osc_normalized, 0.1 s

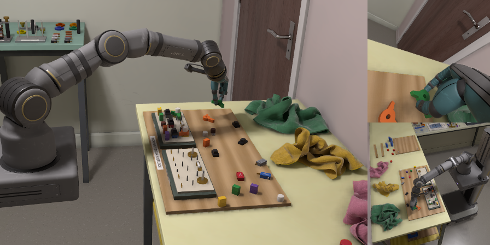R 650 262 70, 0 0 -100, 74 68 0, 9, tips 13 24 104, 14 55 105, 5 37 53. Base. Camera 169 -1134 676, 23 88 -43, 97 -23 4

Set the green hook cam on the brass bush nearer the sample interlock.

[-0.072, -0.119, 0.020, 0.001, -0.003, -0.017, 1.00, 0.000, 0.000, 0.000, 0.000, 0.000, 0.000, 0.000, 0.000, 0.000, 0.000, 0.000, 0.000]
